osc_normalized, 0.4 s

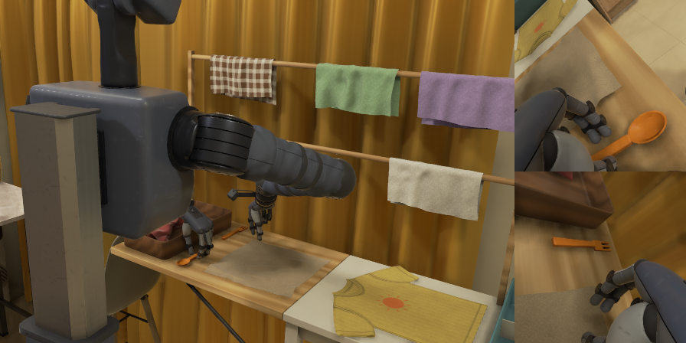R 594 -46 56, 5 -7 -100, 75 66 0, 30, tips 15 24 124, 24 69 125, 6 69 125, -10 40 66, -21 39 60. L 444 84 19, -1 0 -100, 12 99 0, 21, tips 15 -30 124, 23 -65 125, 6 -66 125, -10 -40 65, -21 -39 59. Base. Camera -715 -689 680, 86 43 -28, 46 -89 4

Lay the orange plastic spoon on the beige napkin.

[0.000, 0.000, 0.000, 0.000, 0.000, 0.000, 0.38, 0.000, 0.000, 0.000, 0.000, 0.000, 0.000, 0.000, 0.000, 0.000, 0.000, 0.000, 0.000, 0.000, 0.000, 0.000, 0.011, 0.000, -0.026, 0.000, 0.000, 0.000, 0.50, 0.000, 0.000, 0.000, 0.000, 0.000, 0.000, 0.000, 0.000, 0.000, 0.000, 0.000, 0.000, 0.000, 0.000, 0.000, 0.000, 0.000, 0.000]
